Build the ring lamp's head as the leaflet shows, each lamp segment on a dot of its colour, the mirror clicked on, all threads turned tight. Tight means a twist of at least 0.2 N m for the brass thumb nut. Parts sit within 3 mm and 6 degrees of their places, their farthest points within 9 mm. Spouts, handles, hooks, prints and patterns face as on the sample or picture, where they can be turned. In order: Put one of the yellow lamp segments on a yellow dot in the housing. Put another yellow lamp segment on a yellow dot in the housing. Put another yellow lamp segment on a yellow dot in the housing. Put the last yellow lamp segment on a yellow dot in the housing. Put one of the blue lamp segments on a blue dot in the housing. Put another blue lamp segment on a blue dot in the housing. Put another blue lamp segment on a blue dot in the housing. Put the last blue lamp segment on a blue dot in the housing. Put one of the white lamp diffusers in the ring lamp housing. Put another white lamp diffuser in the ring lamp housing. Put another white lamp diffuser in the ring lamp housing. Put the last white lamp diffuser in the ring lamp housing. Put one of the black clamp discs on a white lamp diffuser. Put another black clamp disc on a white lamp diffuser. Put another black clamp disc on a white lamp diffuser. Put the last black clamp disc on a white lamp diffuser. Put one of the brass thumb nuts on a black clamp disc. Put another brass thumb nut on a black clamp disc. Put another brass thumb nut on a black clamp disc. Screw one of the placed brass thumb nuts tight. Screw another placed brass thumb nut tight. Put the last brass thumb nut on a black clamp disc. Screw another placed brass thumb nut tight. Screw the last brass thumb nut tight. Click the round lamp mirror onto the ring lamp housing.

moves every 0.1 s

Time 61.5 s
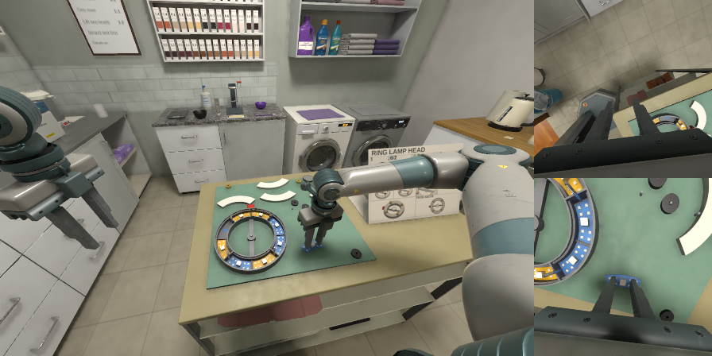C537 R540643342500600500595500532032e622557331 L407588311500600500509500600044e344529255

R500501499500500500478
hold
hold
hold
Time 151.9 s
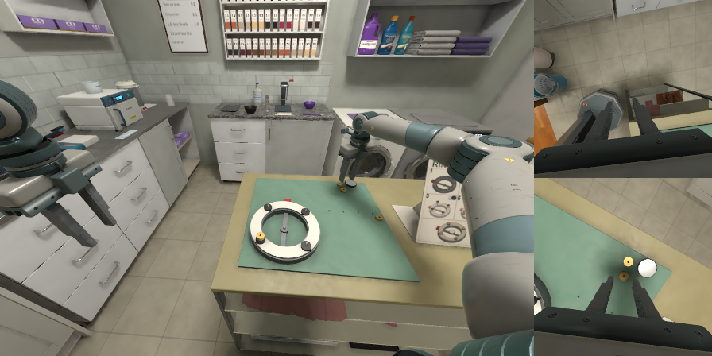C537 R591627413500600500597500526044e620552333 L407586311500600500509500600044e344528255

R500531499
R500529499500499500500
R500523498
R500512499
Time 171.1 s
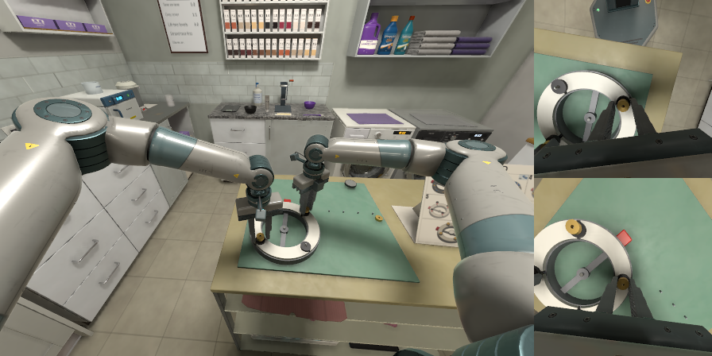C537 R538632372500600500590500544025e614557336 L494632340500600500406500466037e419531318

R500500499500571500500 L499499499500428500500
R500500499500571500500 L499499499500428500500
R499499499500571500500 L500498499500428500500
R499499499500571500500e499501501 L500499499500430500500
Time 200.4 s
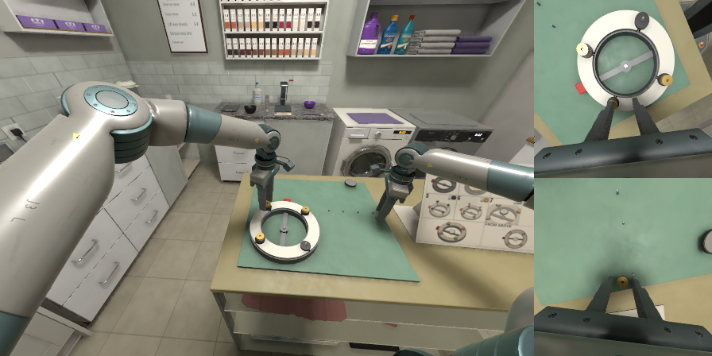C537 R612637370500600500543500591044e651558295 L498623371500600499464499407044e438526319

L503499518501439500500
L502499515501450500500
L501499510500463500500
L500499505500479500500
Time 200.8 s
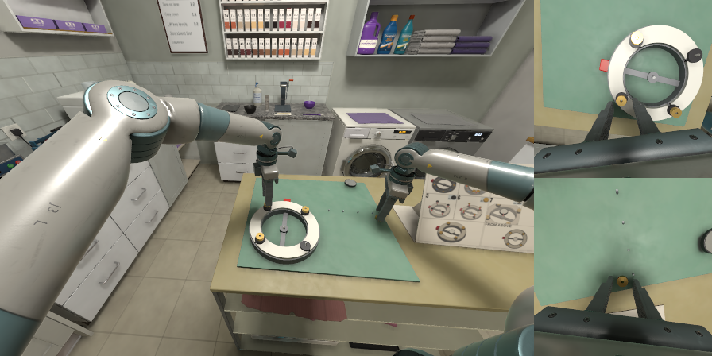C537 R611638370500600500543500590044e651558295 L500623377500600500526500403044e444526319

L499500501500490500500
hold
hold
hold
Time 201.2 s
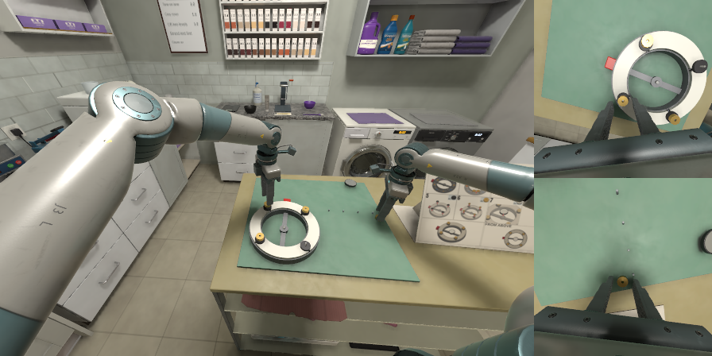C537 R611637370500600500543500590044e651558295 L500623378500600500534500406044e445526319

R501504498 L499504499500497500500
R502510497 L500509499500494500500
R502513497 L500514498500491500500
R500511498 L500515498501490500500
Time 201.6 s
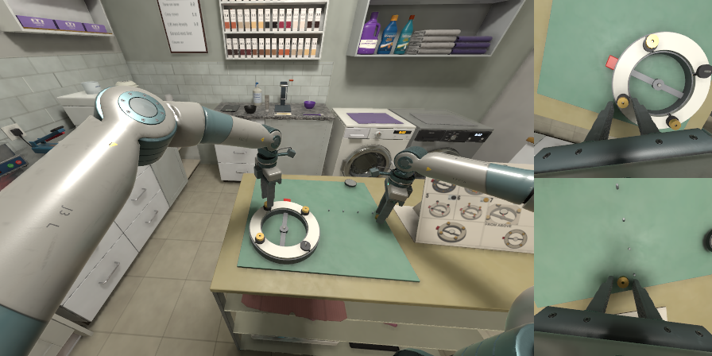C537 R612641370500600500543500590044e651559295 L500627378500600500541500409044e445528319

R499506499 L499515499501491500500
R499502499501500500460 L499513499500492500500
R499500499501500500460 L499508499500495500500
R500499499500500500464
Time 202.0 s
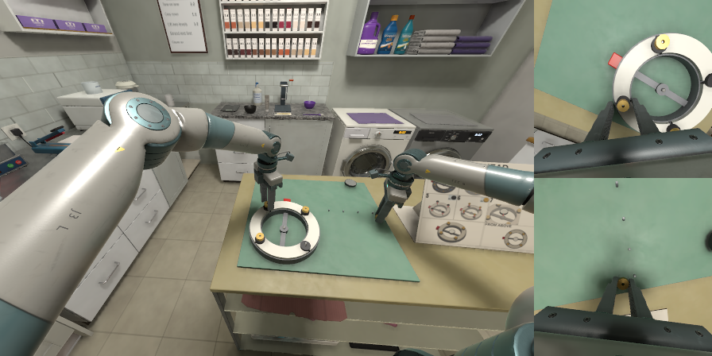C537 R612642370500600500543500590024e651559295 L500631378500600500549500413044e446530320

hold
R500497499 L499499498500504500460
R499489499 L500499498500525500460
R499477499 L500499498500548500460e490519505
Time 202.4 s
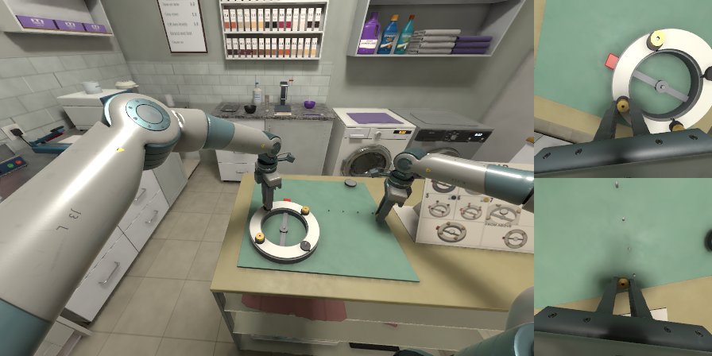C537 R612641370500600500543500590024e651559295 L500631378500600500535500406024e446531320

R498462498500499500500 L499499498500566500490
R495453497500496500500 L499499498500573500490
R488456493500487500500 L499499499500574500490
R481465490500477500500 L499499499500573500500
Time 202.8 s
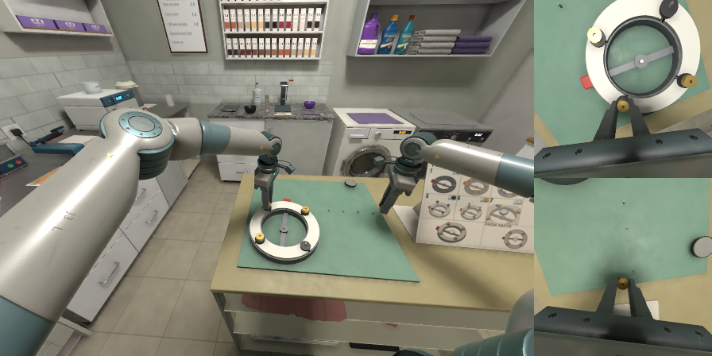C537 R610627369500600500535500594024e651557294 L500631378499600500453500412024e441537321

R474479487500469500500 L500499499500572499500
R470489487500465500500 L500499499500571499500
R469496486500463500500 L500499499500571500500
R469499486499462500500 L500499499500571500500
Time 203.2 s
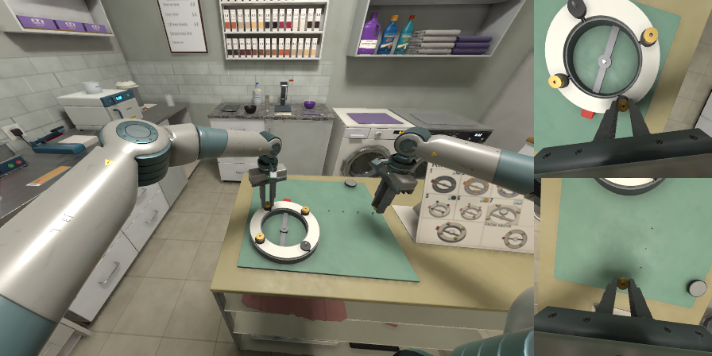C537 R600623364500600501493500600024e651556295 L500632378500600500403500477024e439541322

R469500485499462500500 L500499499500572500500
R469500485499463501500 L500499499500572500500
R468500485500463501500e494497511 L500499499500572500500e501509501
R469500485500463501500 L500499499500571500500
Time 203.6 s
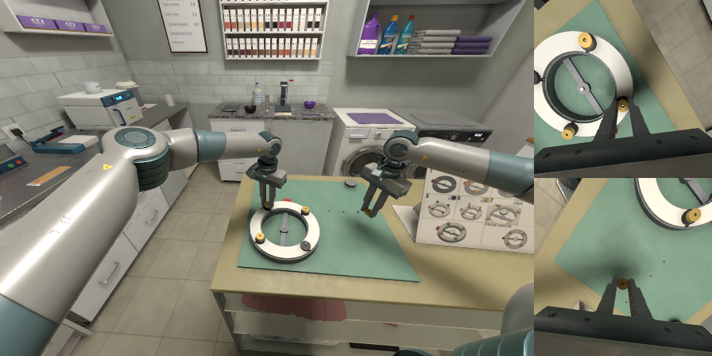C537 R590624360500600500450500587024e649556298 L500631378500600500419500559024e437544323

R469499486500463500500 L500499499500571500500
R469499486500463500500 L500499499500571500500
R468499486500463500500 L500499499500572500500
R469500485500463500500 L500499499500572500500
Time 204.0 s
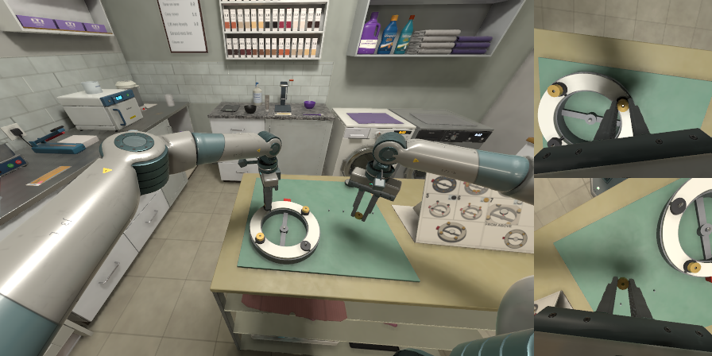C537 R579624355500600500418500557024e647556303 L500631378500600500491500600024e436547323

R469500485500463500500 L500499499500572500500
R469500485500463500500 L500499498500571500500
R469499485500463500500e487497518 L500499498500571500500
R469499485499463500500e487497519 L500499498500572500500
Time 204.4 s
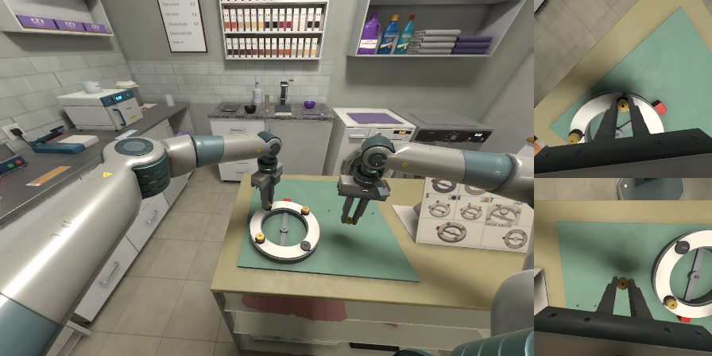C537 R568624351500600501401500515024e643556308 L500631378500600500569500572024e435550323

R469499485499463500500e485495520 L500499498500572500500
R469500485499463500500 L500499498500572500500
R469500486500463501500 L500499498500572500500
R469500485500463501500 L500499498500572500500
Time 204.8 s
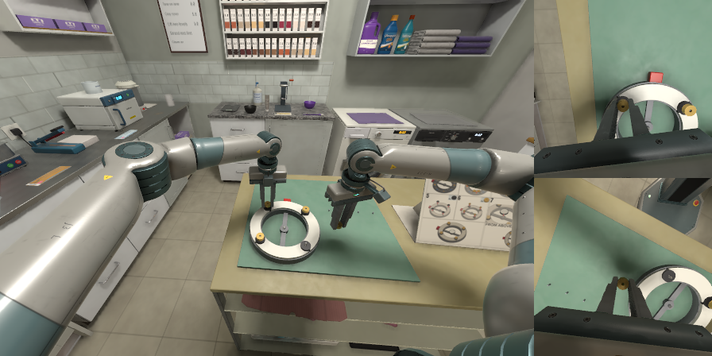C537 R558624346500600500404500471024e638554315 L500631378500600500600500495024e435552323

R469500485500463501500 L500499498500569500500
R468500485500462500500 L500499498500550500500
R467501485500462500500 L500499498500527500500
R467502485500461500500e475498524
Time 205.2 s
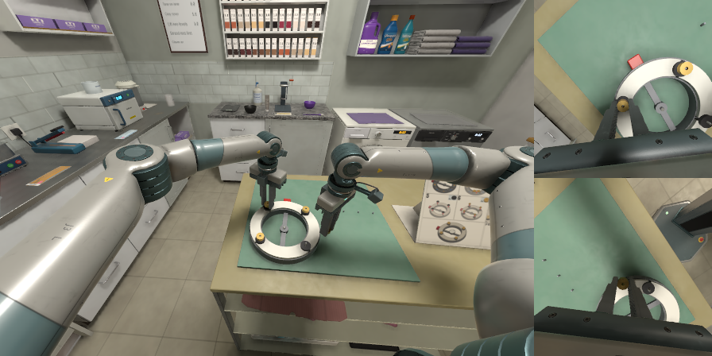C537 R547625341500600500427500432024e631555323 L500631378500600500583500444024e435553323

R467503484500461501500
R468504485500461501500
R468504485500462500500
R471503486500466500500
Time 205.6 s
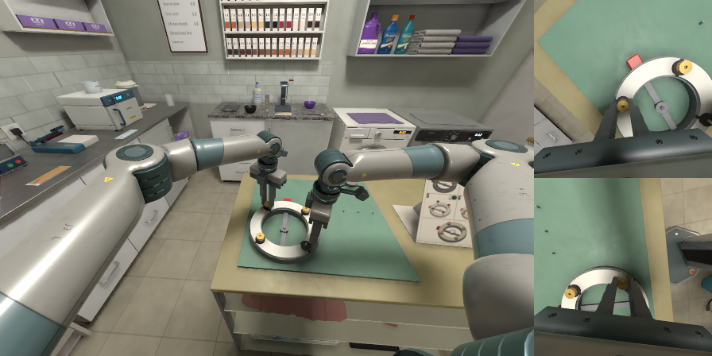C537 R536626336500600500466500406024e622554331 L500631378500600500582500443024e435553323

R476502488500471500500
R484501491500481500500
hold
hold
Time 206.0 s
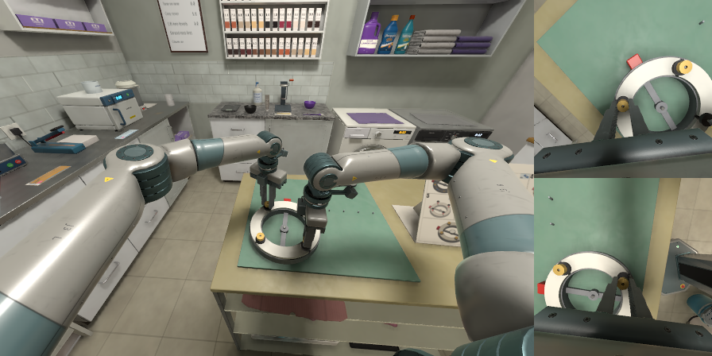C537 R531627334500600500487500401024e615555336 L500631378500600500582500443024e435553323

hold
R500500499
R500502499
R499503499
R499503499
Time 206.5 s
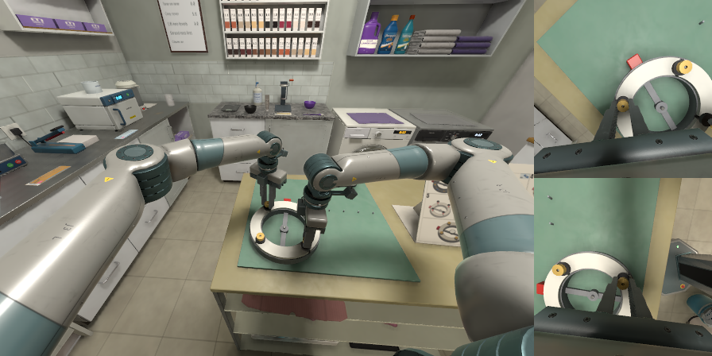C537 R531628334500600500487500401024e615556336 L500631378500600500582500443024e435553323

R499503499
R500503499
hold
hold
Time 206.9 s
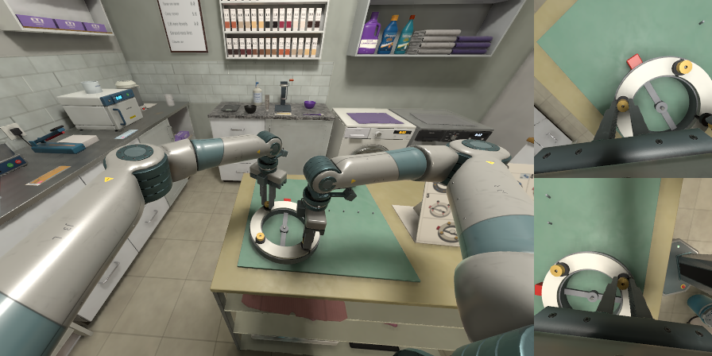C537 R531629334500600500486500401024e615556336 L500631378500600500582500443024e435553323

hold
R499501498 L499499498500476500513
R499502498 L499499498500452500500
R499504498 L499499499500435500500e504496500
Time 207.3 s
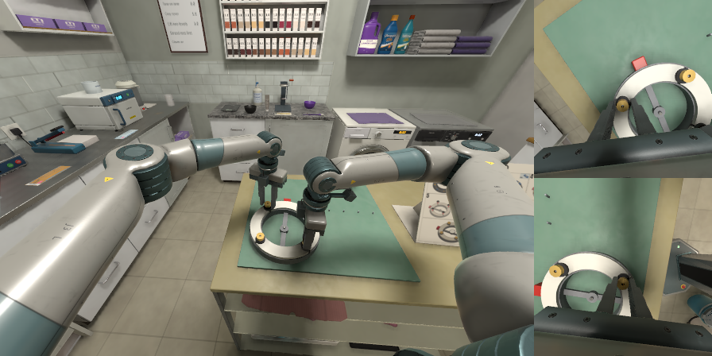C537 R531630334500600500486500401024e615557336 L500631378500600500593500464037e435553323

R499503499500501500500 L499499499500430500500
R499502499500519500500 L499499499500429500500
R499501499500542500500e501501500 L499499499500429500500
R499501499500560500500 L499499499500429500500
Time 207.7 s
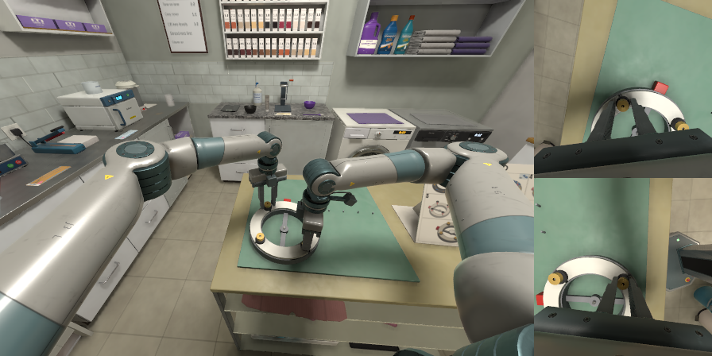C537 R531631334500600500468500405024e615558336 L500632378500600500589500545037e436551323

R499501499500568500500 L499499499500428500500
R499501499500571500500e499503500 L499499499501428500500
R499500499500572500500 L500499499501428500500e505494500
R499500499500572500500 L500498499500429500500
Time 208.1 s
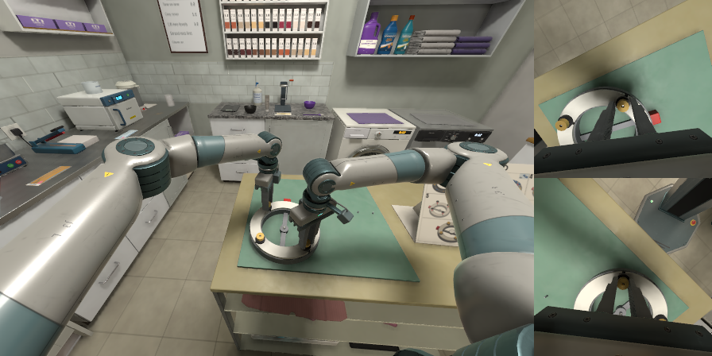C537 R531631334500600500409500459024e615558336 L500632378500600500524500597037e436549323

R499500499500572500500 L499498499500429500500
R499500499500571500500e499503500 L499499499500429500500
R499500499500571500500 L499499499501428500500
R499500499500572500500 L499499498501428500500e504492499
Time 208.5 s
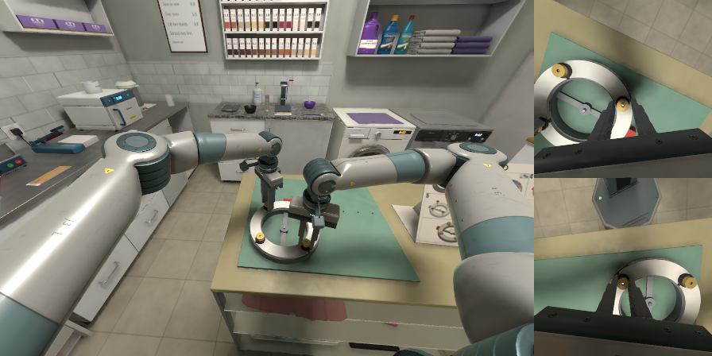C537 R531631334500600500409500541024e615558336 L500631378500600500443500582037e437547323

R499500499500572500500 L499498498501428500500
R499500499500572500500 L499499498500429500500
R499500499500571500500e499502500 L500499499500429499500
R500500499500571499500 L499499499500429499500
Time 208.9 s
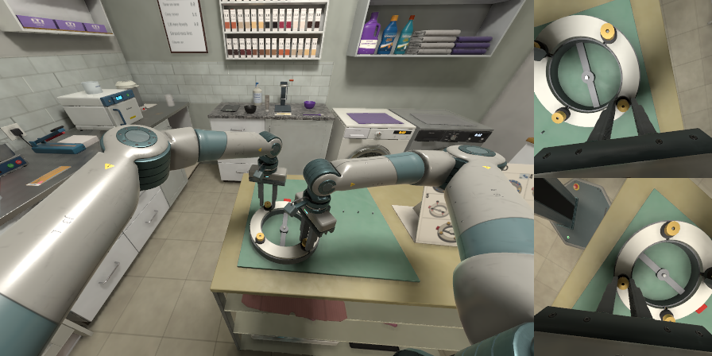C537 R531631334500600500472500596024e615560336 L500632378500600500401500511037e438544323

R500500499500571499500 L499499499501428500500
R500500499500571500500 L499499498500428500500
R500500499500571500500e500503500 L500499499500428500500e510489498
R499500499500571500500 L500499499500429500500
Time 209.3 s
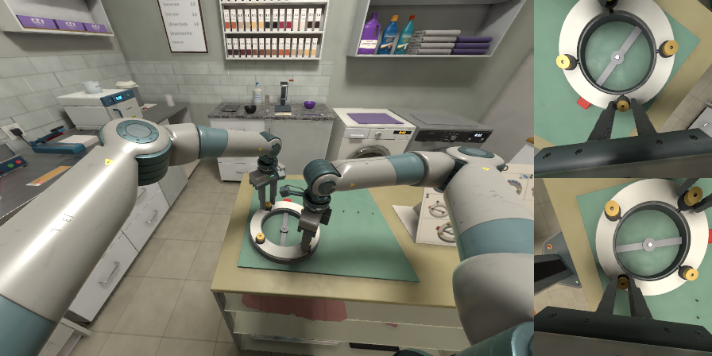C537 R531631334500600500553500585024e615561335 L500632378500600500427500432037e440540322

R499500499500571500500 L499499499500429500500
R499500499500571500500e500503500 L499498499500429500500
R499499499500572500500 L499498499500428500500
R499499499500572500500 L499498499500429500500
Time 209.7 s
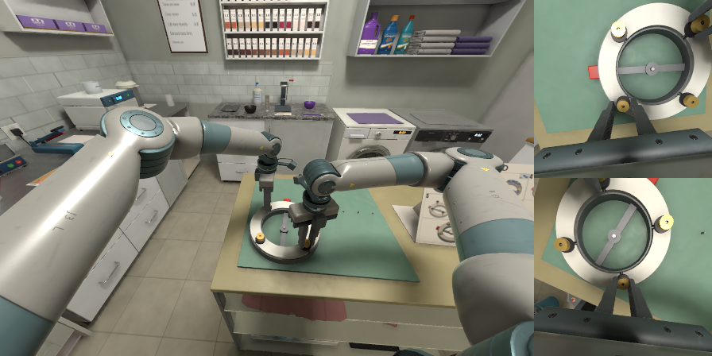C537 R531631334500600500599500516024e615561336 L500632378500600500503500400037e443535321

R499499499500571500500e500502500 L499499498500445500500
R499499499500571500500 L499499498500469500500
R499499499500571500500 L499499498500488500500
R499499499500571500500e499501500 L499499499
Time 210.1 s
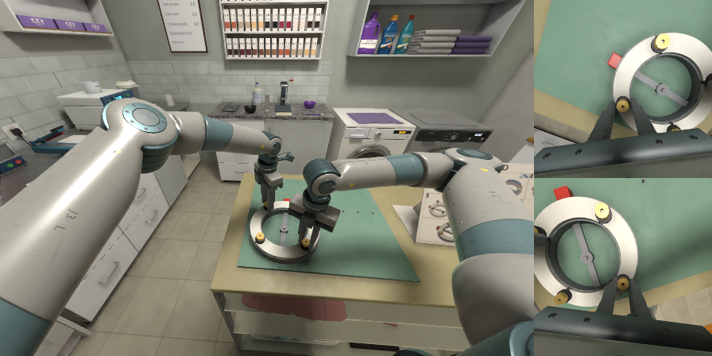C537 R531631334500600500577500437024e615562336 L500631378500600500549500413037e444533320

R499499499500559500500
R499499499500536500500
R499499499500503500513 L499499499500513500463
R499499499500469500500 L499499498500536500500
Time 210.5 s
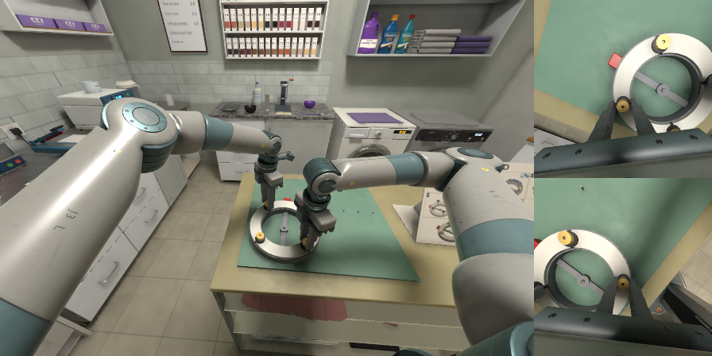C537 R531630334500600500538500408037e615561336 L500631378500600500547500412026e444533320

R499499499500445500500 L499499498500556500500
R500499498500433500500e502498499 L499499498500567500500
R500499498500429500500 L499499499500570500500
R500499498500428500500 L499499499500571500500
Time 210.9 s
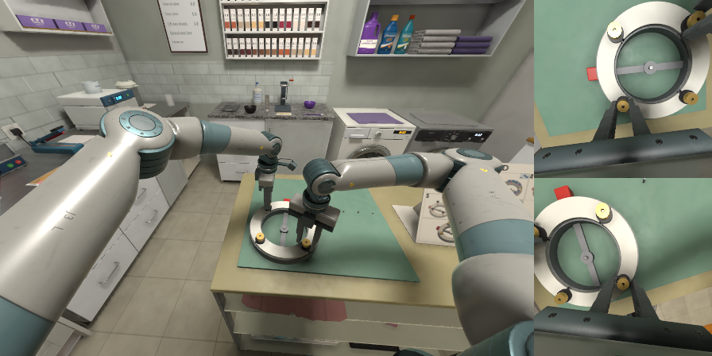C537 R531631334500600500589500455037e615562335 L500632378500600500477500403026e442537321

R499500498500428500500e501499500 L499499499500572500500
R499499499500429500500 L499499499500572500500
R499499500500429500500 L499499499500572500500
R499499499500429500500e502498500 L499499499500571500500
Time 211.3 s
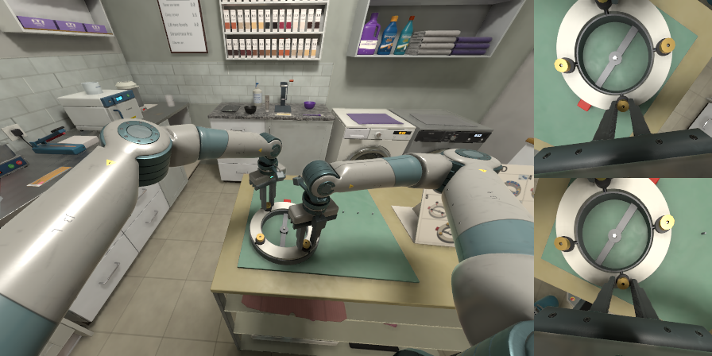C537 R531632334500600500593500538037e615562336 L500633378500600500411500454026e439542322

R499499499500428501500 L499499499500571500500
R499499499500428501500 L499499499500571500500
R499499499500428500500e499497501 L499499499500572500500
R500499499500429500500 L500499499500572500500e501511501
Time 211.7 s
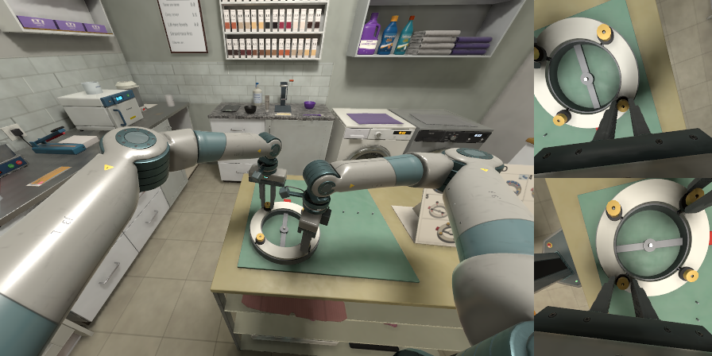C537 R531632334500600500532500595037e615561336 L500632378500600500407500536026e437545323

R499499499500429500500 L500499499500572500500
R500498499500429500500 L500499499500571500500
R500499499500428500500 L500499499500571500500
R500499498500428500500e500499500 L500499499500572500500
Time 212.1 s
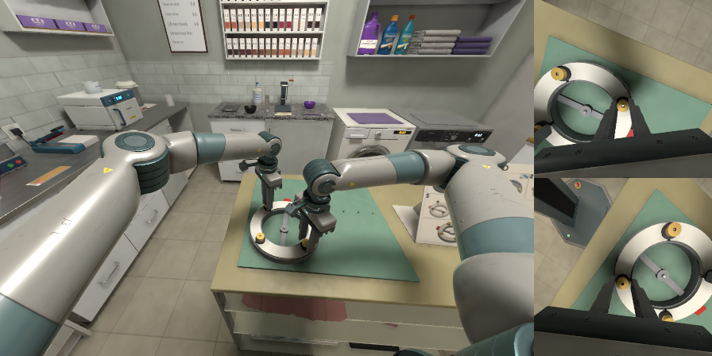C537 R531631334500600500450500587037e615559336 L500632378500600500466500594026e437547323

R499499498500428500500 L500499499500572500500
R499499499500429500500 L500499499500572500500
R499499499500429500500e500497501 L500499499500571500500
R500499499500429500500 L500499498500571500500
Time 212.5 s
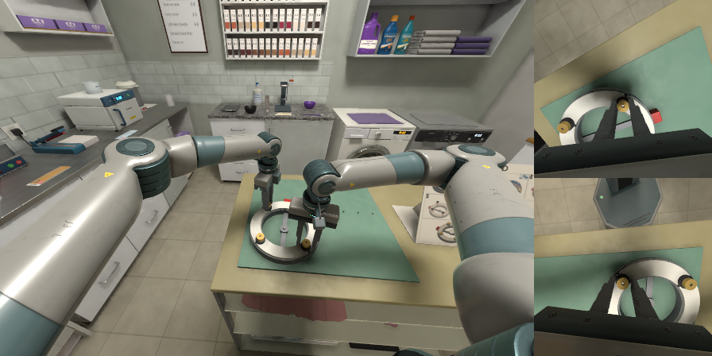C537 R531631334500600500402500519037e615559336 L500632378500600500549500587026e436550323

R500499499500428500500 L500499498500572500500
R499499499500428500500e499497501 L500499498500572500500
R499499499500428500500 L500499498500572500500
R499499499500429500500 L500499498500572500500
